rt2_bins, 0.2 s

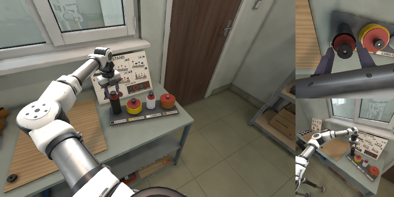R 771 323 183, 2 -1 -100, 75 -66 2, 48. Base. Camera 252 17 659, 72 15 -67, 20 -98 0

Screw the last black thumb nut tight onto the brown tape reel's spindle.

0 128 128 128 128 128 128 224 128 128 128
